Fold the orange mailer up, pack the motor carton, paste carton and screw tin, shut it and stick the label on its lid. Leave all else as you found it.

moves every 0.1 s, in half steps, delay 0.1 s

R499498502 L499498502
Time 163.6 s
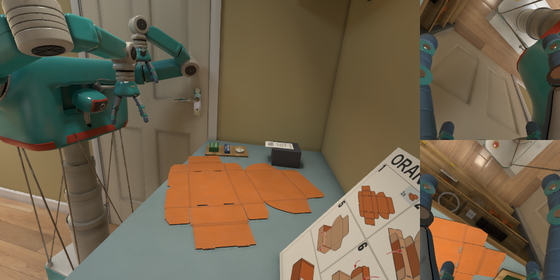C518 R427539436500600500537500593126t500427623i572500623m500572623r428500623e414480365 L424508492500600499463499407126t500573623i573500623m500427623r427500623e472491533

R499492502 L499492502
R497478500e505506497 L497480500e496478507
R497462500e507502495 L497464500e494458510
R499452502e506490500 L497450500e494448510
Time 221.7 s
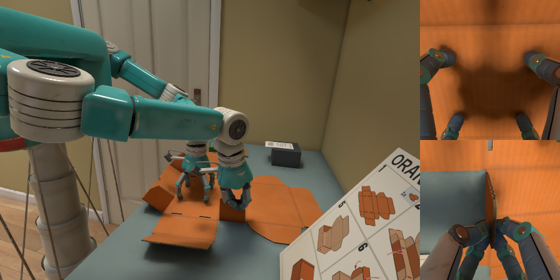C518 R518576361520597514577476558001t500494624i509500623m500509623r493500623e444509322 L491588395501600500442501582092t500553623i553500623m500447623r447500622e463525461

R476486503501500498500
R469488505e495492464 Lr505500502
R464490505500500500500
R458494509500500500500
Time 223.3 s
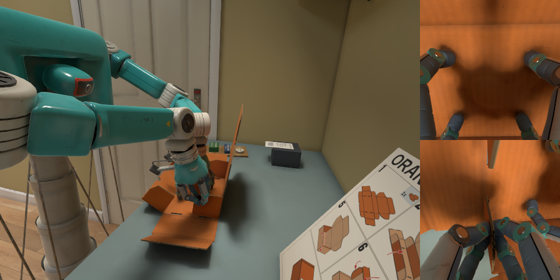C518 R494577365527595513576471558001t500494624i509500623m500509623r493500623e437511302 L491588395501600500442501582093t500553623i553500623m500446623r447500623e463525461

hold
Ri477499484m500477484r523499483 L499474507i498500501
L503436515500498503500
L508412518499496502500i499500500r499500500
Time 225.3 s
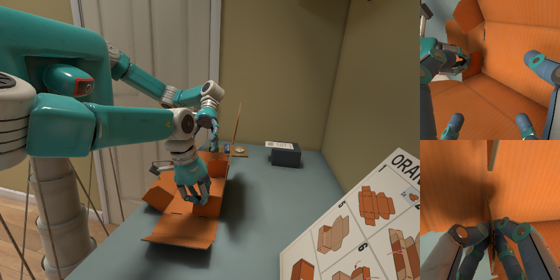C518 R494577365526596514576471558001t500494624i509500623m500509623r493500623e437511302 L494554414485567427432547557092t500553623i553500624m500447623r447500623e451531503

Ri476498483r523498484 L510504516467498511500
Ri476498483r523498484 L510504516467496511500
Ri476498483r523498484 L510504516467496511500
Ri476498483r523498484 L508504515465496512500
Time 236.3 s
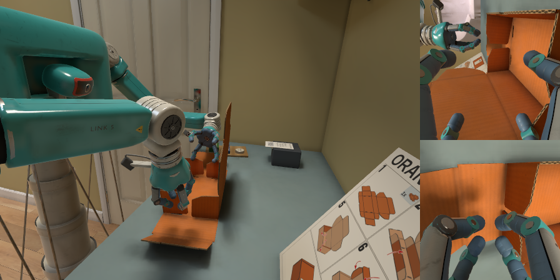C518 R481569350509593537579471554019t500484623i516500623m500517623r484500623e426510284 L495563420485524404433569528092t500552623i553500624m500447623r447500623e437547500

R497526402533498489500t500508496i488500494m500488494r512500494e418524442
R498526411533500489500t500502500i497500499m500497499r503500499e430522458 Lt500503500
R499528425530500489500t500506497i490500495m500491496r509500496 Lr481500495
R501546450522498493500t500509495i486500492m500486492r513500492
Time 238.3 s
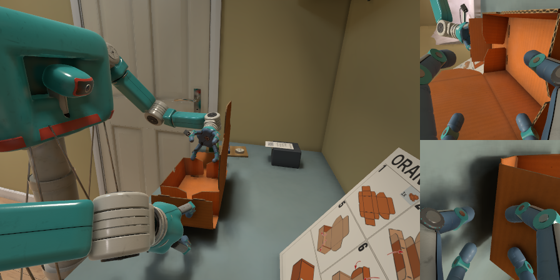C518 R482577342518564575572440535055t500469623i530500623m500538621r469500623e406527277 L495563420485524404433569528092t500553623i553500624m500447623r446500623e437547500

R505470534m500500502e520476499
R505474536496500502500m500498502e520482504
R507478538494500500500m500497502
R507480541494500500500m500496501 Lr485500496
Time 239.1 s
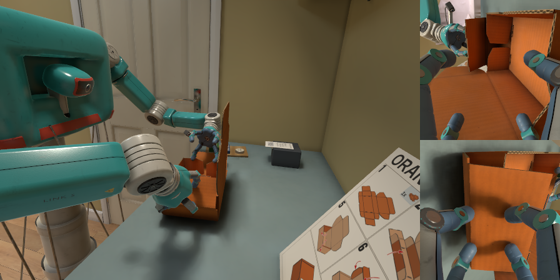C518 R484568358518567572572442537050t500469623i529500623m500533624r469500623e415521280 L496563420485524404433569528092t500553624i553500624m500447623r446500623e437547500

R507514541517500499500 Lr486500497
R508524539521498497500i502500500 Lt500504499
R504526520517498496500i501500500
R502528504511500496500
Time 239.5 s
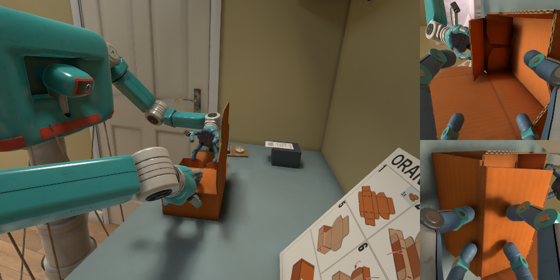C518 R486570367517557580571436530048t500469623i532500624m500530624r470500623e416527285 L496563420485524404433569528092t500553623i553500624m500447623r446500623e437547500

R500530500506500500500i499500500 Lr487500497
R499532502i497500500r500500501
R499524502i495500499
R499514502i493500499 Lr487500497
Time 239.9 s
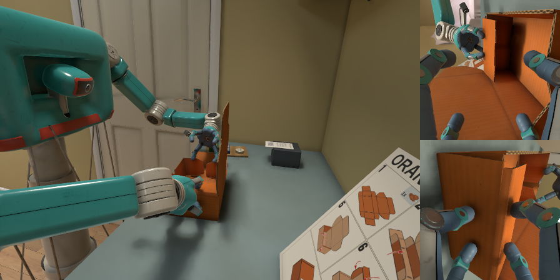C518 R486575366518554582571435527048t500469623i536500624m500531624r470500623e414533288 L496563420485524404433569528092t500553623i553500624m500447623r446500623e437547500

Ri492500499
Ri491500498m500499499 Lr488500497
Ri490500498
R499508502497500500500t500504500i495500499r502500501
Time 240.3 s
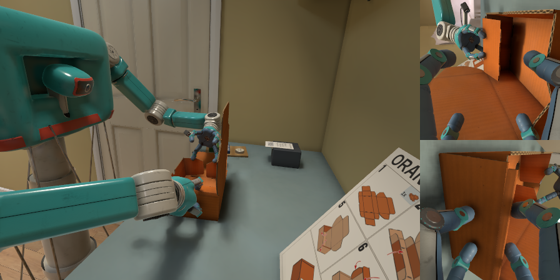C518 R486576366519554582571435527048t500469623i535500624m500531623r470500623e414533288 L496563420485524404433569528092t500552623i553500624m500447623r446500623e437547500

R498508506485500495500t500505500i497500499r504500501 Lt500505500r488500498
R496508507472502489500t500505500i498500499m500500501r505500500
R496508507465504488500t500505500i499500500r505500500
R496510507464504487500t500505500r506500499e528456490 Lt500505499
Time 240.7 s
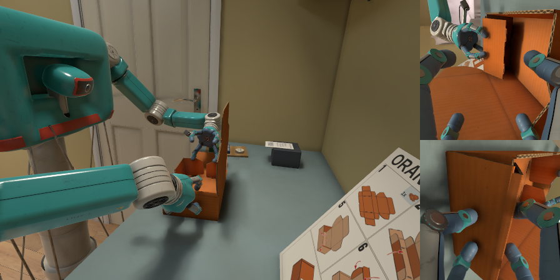C518 R486576367523563574568435534044t500474623i535500623m500531623r471500624e415530287 L496563420485524404433569528092t500553623i553500624m500447623r447500623e437547500

R496510507464504487500t500505500i499500500r506500500
R498510506464506487500t500505500i499500500r501500500
R499508504465510485500t500506498i490500498m500489497r509500497 Lr488500498
R499508504468510485500i488500497m500488496r509500496
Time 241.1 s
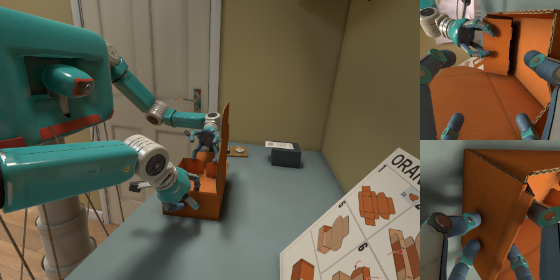C518 R485578367532578553564440548039t500479623i537500623m500531624r475500624e421522286 L496563420485524404433569528092t500553623i553500624m500447623r447500623e437548500

R499506502468512485500t500506497i486500497m500486496r511500496
R500506503465514485500t500506497i487500497r510500496
R500506500465514485500t500506497i488500497m500491497r510500496
R500508500468514485500t500506498i488500497m500491497r510500496
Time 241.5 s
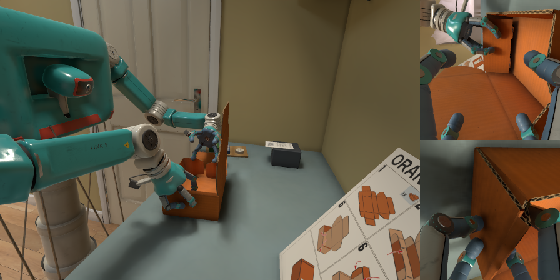C518 R485579368545584530563447556025t500483621i530500622m500522621r481500621e424522290 L496563420485524404433569528092t500553623i553500624m500447623r447500623e437547500

R501510498468516485500t500506498i488500497m500491497r511500496
R500508500468518485500t500506498i488500497m500490496r511500495 Lt500506500
R502508501468518485500t500506497i488500496m500490495r511500495 Lr489500499
R502510501469518487500t500506497i488500496m500489495
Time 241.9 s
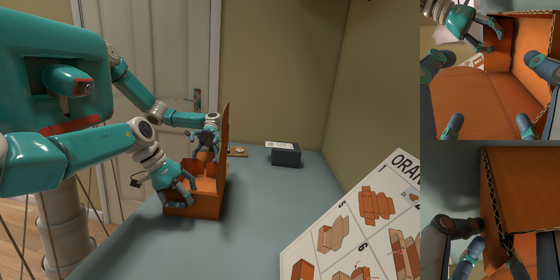C518 R485579368555583504565454560020t500485620i526500621m500519621r485500620e428525298 L496563420485524404433569528092t500553623i553500624m500447623r447500623e437547500

R503508500479512490500t500507497i488499496m500488495r511499494
Rt500507496i488499496m500488494r512499493 Lr489500498
Rt500508496i488499496m500487494r513499493
Rt500509496i487499496m499486493r514499492
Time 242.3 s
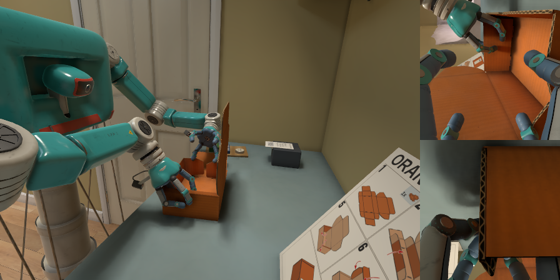C518 R485580368560580491567457561018t500486620i524500620m500518620r486500620e431527305 L496563420485524404433569528092t500553623i553500624m500447623r447500624e437547500

Rt500509496i486499495m499485492r515499492
Rt500510495i485499494m499483491r516499490
Ri484499493m499482490r517499489
Rt500511494i483499492m499481489r518499489 Lr489500497
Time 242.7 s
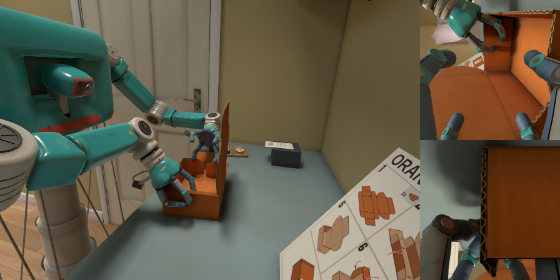C518 R485580368560580491567457561017t500487620i522500620m500518620r486500620e431527305 L496563420485524404433569528092t500553623i553500624m500447623r447500624e437547500

Ri483499492m499480488r519499488 Lt500506499
Rt500512493i483498491m499479487r519499487 Lr489500497
Rt500512493i482498491m499478487r520498487
Rt500513493i481498491m498477486r521498486 Lt500501499i499500500m500502500r495500499
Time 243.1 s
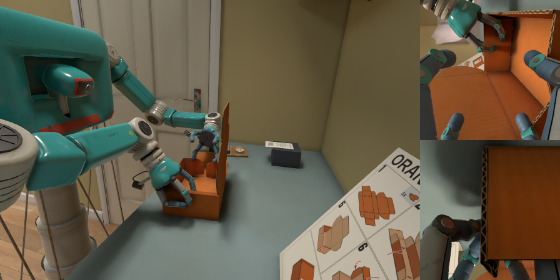C518 R485580368560580491567457561016t500488619i521500620m500517620r487500619e431527305 L496563420485524404433569528092t500553623i553500624m500447623r447500623e437547500

Rt500513492i481498490m498477485r522498485 L499500502t500496500i496500500m500505500r503500500
Ri482498490m498477485r522498485 L499484502t500495500r505500500
Ri483498491m498477485r522498485 L498470499i496500500m500505500r506500500
R500502500i483498491m498477485r522498485 L498462499i496500500m500505500r505500500
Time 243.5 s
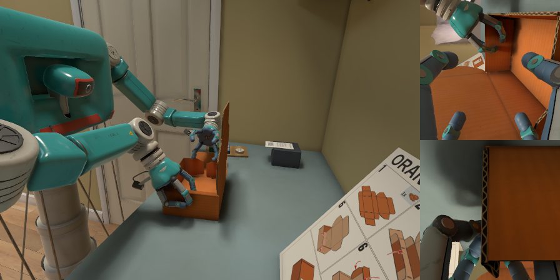C518 R485580368560580491567457561015t500488619i519500620m500516620r487500619e431527305 L496561420485525404433568528085t500549623i550500624m500451623r450500623e437547500

R500502500i484498491m497477485r521498485 L497464492503500500500i496500500m500505500r505500500e508486512
Ri484498491m497477484r521498485 L496470483508500497500t500504500i496500500m500505500r505500500
Rt499512493i484498491m497477484r522498485 L494482473514500493500i495500500m500505500r505500500
Rt499512493i484498491m497477484r522498485 L492494467521500491500t500503500i495500500m500505500r505500500
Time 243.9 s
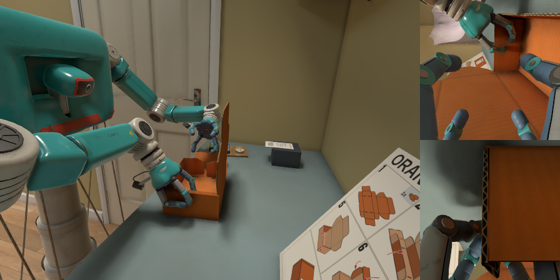C518 R485580368560580491567457561014t500489619i519500620m500516620r488500619e431527305 L495555418485529405434568531080t500549623i546500624m500456623r456500623e438545502

Rt499512493i484498491m497477484r522498485 L493498462523498491500i495500500m500505500r505500500
Rt499512493i484498491m497477484r522498485 L493500459522498493500i495500500m500505500r505500500
Rt499512493i484498491m496477484r522498484 L494500461521500491500i495500500m500505500r505500500
Rt499512493i484498491m496477484r522498484 L494500461521500491500i495500500m500505500r505500500
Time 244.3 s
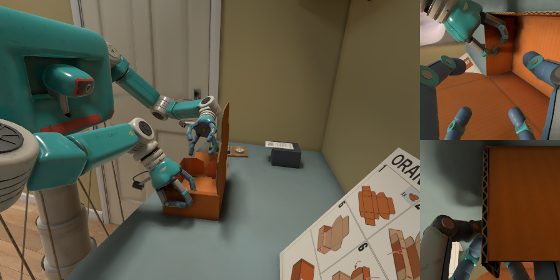C518 R485580368560580491567457561014t500489619i519500620m500516620r488500619e431527305 L493555409488545411438566542076t500551623i540500624m500461623r461500623e442542502

Rt499512493i484498491m496477484r522498484 L496500462519500493500i495500500m500505500r505500500
Rt499512493i484498492m496477484r522498484 L497500461518498494500i494500500m500505500r505500500
Rt499512493i485498492m496477484r522498484 L499500459518498494500i494500500m500505500r505500500
Rt499512493i485498492m496477484r522498484 L500502460518498494500i494500500m500505500r505500500
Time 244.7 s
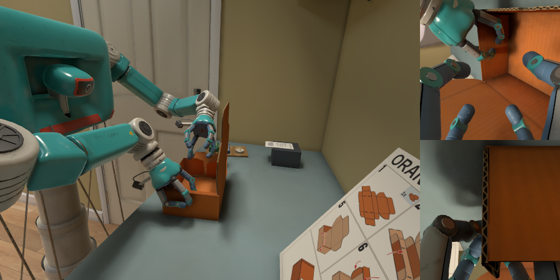C518 R485580368560580491567457561014t500489619i519500620m500516620r488500619e431527305 L493556401492558419441563551071t500551623i535500624m500467623r466500623e448538498

Rt499512493i485498492m496477484r523498484 L502502462518498494500i494500500m500505500r505500500
Rt499512493i485498492m495477484r523498484 L502502462518498494500i494500500m500505500r505500500
Rt499512493i485498492m495477483r523498483 L501502459517498493500i494500500m500505500r505500500
Rt499512493i485497492m495477483r523498483 L503502460515498495500i494500499m500505500r505500500
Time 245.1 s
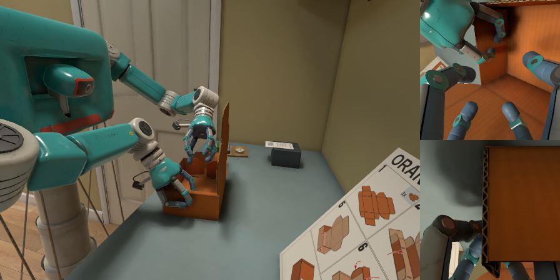C518 R485580368560580491567457561014t500489619i519500619m500516620r488500619e431527305 L493557392496569427443558558065t500551623i528500624m500472623r472500623e454535490

Rt499512493i485497492m495477483r523498483 L503502463515500495500i494500499m500505500r505500500
Rt499512493i486497492m495477483r523498483 L503504463514500496500i494500500m500505500r505500500
Rt500513491i480500488m500478485r521500485 L506506463511498496500i495500500m500505500r505500500
L507508461508498497500i495500500m500505500r505500500
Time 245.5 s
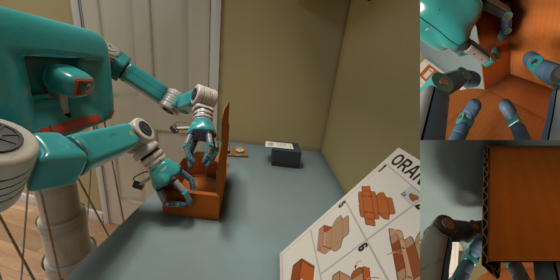C518 R485580368560580491567457561014t500489619i519500619m500516620r488500619e431527305 L494559383499576435444553564060t500551623i522500623m500478623r477500623e459531481

L507510464507500498500i495500500m500505500r505500500
L509512465506500500500i495500500m500505500r505500500
L512512465505498497500i495500500m500506500r505500500
L510512464505498497500i495500500m500506500r505500500
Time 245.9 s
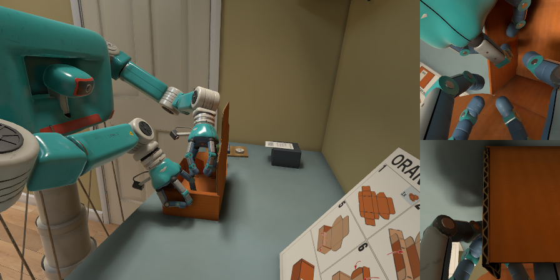C518 R485580368560580491567457561014t500489618i518500619m500516619r488500619e431527305 L496561375500579439445551566055t500551623i516500623m500483623r483500623e461529472

L509510465505500497500i495500500m500506500r505500500
L510510467505500497500i495500500m500506500r505500500
L507506477i494500500m500506500r505500500
Li494500500m500506500r505500500
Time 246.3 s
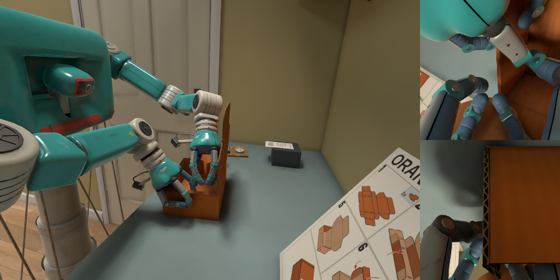C518 R485580368560580491567457561013t500489618i517500619m500516619r488500619e431527305 L499564369502582443446549568052t500555623i511500624m500489624r488500623e462527462

Li494500500m500506500r505500500
Rt500512493i482500489m500478486 L497498495499498502500i494500499m500506499r506500499
Lr506500500
Lt500485500i485500491m500516491r513500492
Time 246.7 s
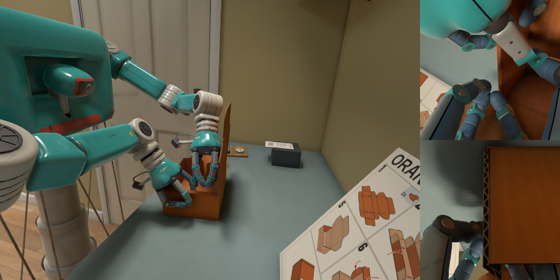C518 R485580368560580491567457561013t500489618i517500619m500516619r488500619e431527305 L499565368502583444445548569049t500555623i507500625m500493625r492500624e462526461

Lt500493500i496500498m500505498r504500499
Lt500491500r504500499
Lt500493500i492500495m500511494r508500496
Lt500480498i476500483m500527481r524500483
Lt500494500i493500496m500510495r508500496
Lt500482498i480500485m500524483r521500485
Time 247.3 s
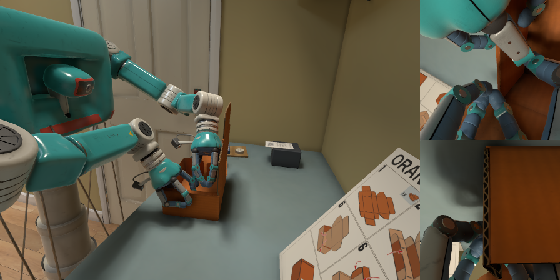C518 R485580368560580491567457561013t500489618i517500619m500516619r488500619e431527305 L499565368502583444445548569044t500550623i505500623m500493625r495500624e462526461

Lt500499501i499500500m500503498r501500500
Lt500496501
Lt500497501
Li498500499m500504498r502500499
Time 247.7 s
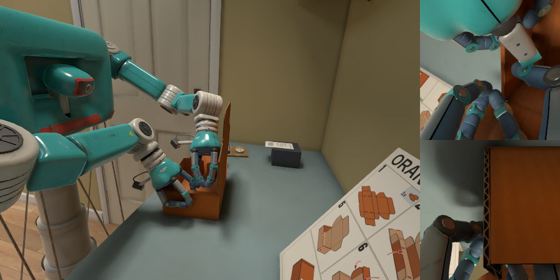C518 R485580368560580491567457561013t500490618i517500619m500516619r488500619e431527305 L499565367502582443445549568032t500537623i506500624m500491625r494500624e462527461

Lt500495500
Lt500495500
Lt500495500
Lt500495500
Rm499478485 Lt500495500
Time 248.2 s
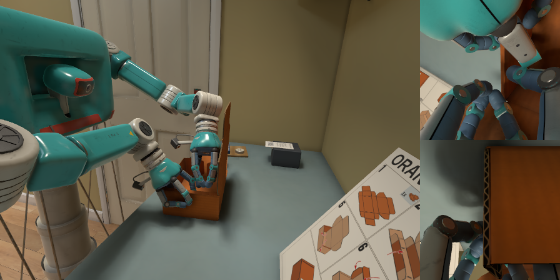C518 R485580368560580491567457561013t500490618i517500619m500516619r488500618e431527305 L499565368502582443445549568026t500531623i506500624m500491625r494500624e462527461

Lt500495500
Lt500495500m500505498
Lt500495500
Lt500495500
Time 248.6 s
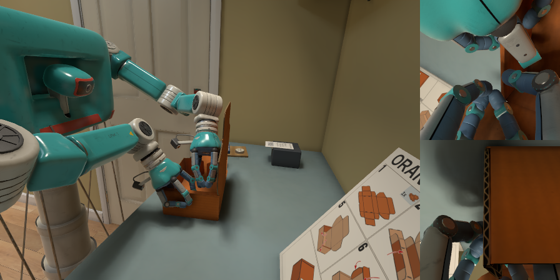C518 R485580368560580491567457561013t500490618i517500619m500516619r488500618e431527305 L499565368502582443445549568020t500525623i506500624m500491625r494500624e462527461

Lt500495500r503500499
Lt500495500
Lt500495500
Lt500495500
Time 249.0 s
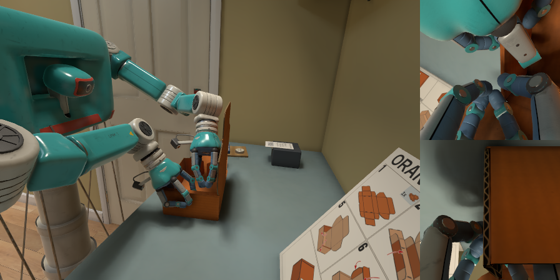C518 R485580368560580491567457561013t500490618i517500619m500516619r488500618e431527305 L499565368502582443445549568014t500519623i506500624m500491626r494500625e462527461

Ri483500490m499478485 Lt500495500
Rm499478485 Lt500495500
Rt500513491i481500487m499475482r523500483 Lt500495500
Rt500515491i479500486m499474481r524500482 L500508500t500495500
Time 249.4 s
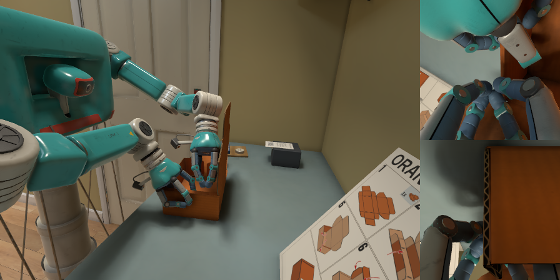C518 R485580368560580491567457561013t500490618i517500619m500516619r488500618e431527305 L499565368502582443445549568008t500513623i506500624m500491626r494500625e462527461

Rt500515490m499473480r525500481 L502518501500502500500t500495500
Ri479500486m499473480 L500520503t500494500i497500499
Rm499473480 L500516503t500494500
Rm499473480 L500514503t500495498i493500497m500510495r508500496
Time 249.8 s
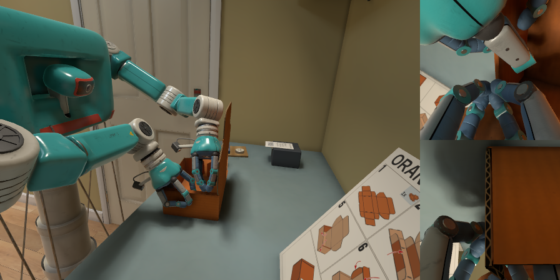C518 R485580368560580491567457561012t500490618i516500619m500515619r489500618e431527305 L499568368502582443445549568004t500508624i506500624m500491626r494500625e461528461

Rm499473480 L502520501t500485490i477500484m500526482r524500483
R500502500m498474480 L502524501t500476481i464500469m500538467r536500468
R499504502m498474480 L499526502t500473478i461500462m500541460r539500462
R499506502m498474480 L499528502r538500463
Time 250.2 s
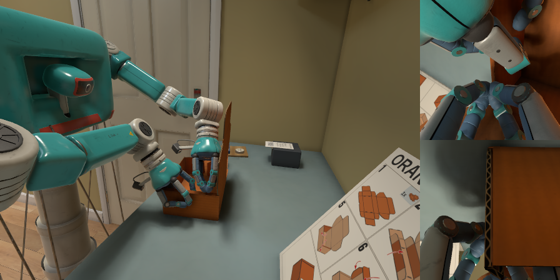C518 R485580368560580490567457561011t500491618i515500618m500515619r489500618e431527305 L499568368502582442446550568000t500506623i505500624m500494624r496500623e461528461

R499508502i481500487m498474480 L499530502r537500463
Rm498474480 L499530502m500539461
Rm498474480 L499530502
Rm498474480 Lr537500464
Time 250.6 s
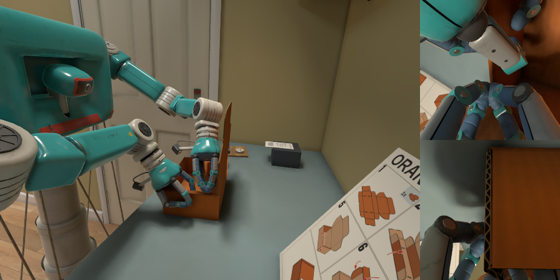C518 R485581368560579490567457561011t500491618i515500618m500515619r489500618e431527305 L499569369503581442446550568000t500505622i505500623m500494624r496500623e460529461

Rm498474480
R500506500t499511493i484500490m498477483r521500484 L499530502t500477482i464500467m500537466r535500468
R500502500t499506497i492501496m497484490r514500491 L497532503t500482488i471500477m500531476r528500478
R498496499500500500500t499502499i498501499m497489493r509501495 L499536504t500486491i476500483m500526482r524500484
Rt499499501i502501501m497493496r505501498 L499538504t500489493i479500486m500522485r520500487
R500496500t499498501i505501501m497496497r502500498 L498536506t500491495i483500490m500520490r517500492
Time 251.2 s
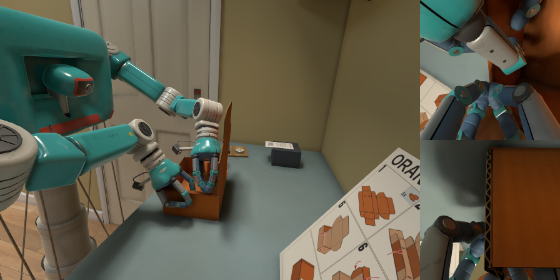C518 R485580367560579490567457561011t500490618i516500619m500515619r489500618e431527305 L500569369502581441446551567000t500506622i505500624m500494625r496500623e460529462

Rt500497502i506500502m497498498r501500500 Lt500494498i488500494m500515495r513500497
Rt500497502i507500502m497499499r500500499
Rt500497501i504500501m498501500r500501500 Lm500516493
Rt500498501m498502501r499500500
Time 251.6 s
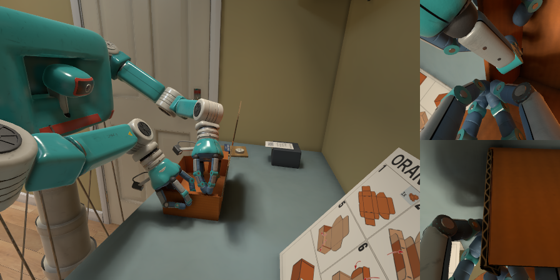C518 R485580368560579490567457561015t500487620i521500620m500515619r487500619e431527305 L500569369503580441446551567003t500508624i507500625m500492627r499500625e460529462

Rt500501500i498500500m500501501r501500501
Rt500502500i498500500m500500501
Rt500499501i499500501m500502502r499500501 Lt500491495
Rt500493502i502500502m500505503r493500502
Rt500489502i503500502m500508503r489500503 Lt500494497i489500495m500513494r506500498
Rr489500503 Li490500495m500512494r505500497
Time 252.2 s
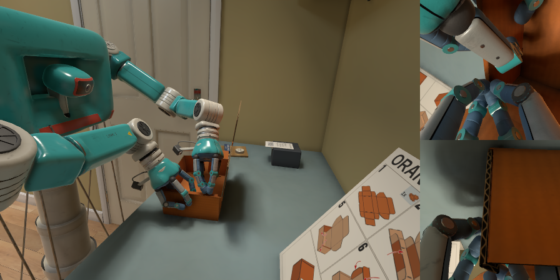C518 R485580368560579490566457561021t500484622i522500622m500518621r485500621e431527305 L500569369503580440446551567003t500508625i508500625m500492628r500500625e460529462

Ri502500501 Lt500495497i490500495r505500497
Rr497500500 Lt500495496i491500494r505500496
Li491500495m500512494r505500496
Li491500495
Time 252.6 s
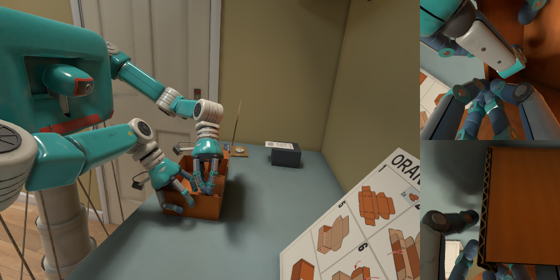C518 R485580368560579490566457561036t500475623i525500623m500524623r475500624e431527305 L500569369503580440446551567005t500509625i508500625m500491628r499500626e460529462

Lt500495497m500511494
L493534505
Lr505500497
L495536506
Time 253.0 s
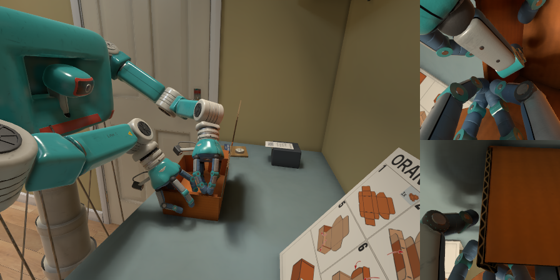C518 R485580368560579490566457561036t500475623i525500623m500525623r475500623e431527305 L500570369503580440446551567004t500509624i510500625m500491627r498500625e460529462

Lm500510495r505500497
L493534505t500496497
L493520502i489500495
L493506496r505500497
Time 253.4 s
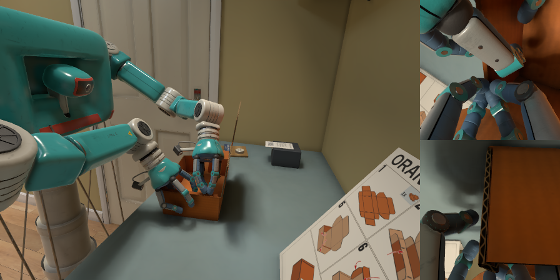C518 R485580368560579490566457561036t500475623i525500623m500525623r475500623e431527305 L500570369502580441446551567004t500509623i510500625m500491627r498500625e460529462

L492486493i489500495m500509495
L492468493t500497498
L495470496i491500496m500507494r502500495
L497486500
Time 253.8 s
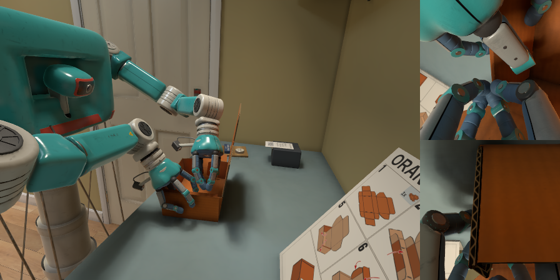C518 R485580368560579491567457561036t500475623i525500623m500525623r475500623e431527305 L499566368502582443445549568005t500510623i507500624m500491627r498500624e461528461

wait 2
Lm500507496
Lt500502500i498500499m500501499r498500500
R497498500 Lt500500501i498500500
R496498499i499500500
Lt500499500
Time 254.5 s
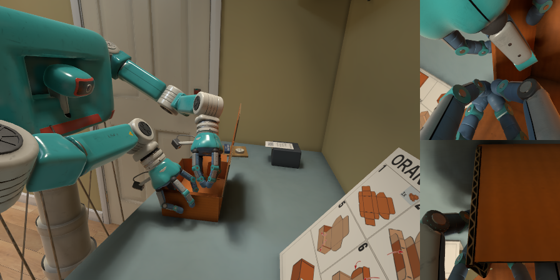C518 R485580368560579490567457561036t500475623i525500623m500525623r475500623e431527305 L499565368502582443445549568007t500511623i506500624m500490625r494500622e462527461

Lt500498499i497500499
Lt500497499m500503499
Lt500498500m500499500r496500501
Rt500505500m500495500r505500500
R499496502 Lt500497499m500500499r496500500
R499494502t500505500m500495500 Lt500497499m500500499r497500500
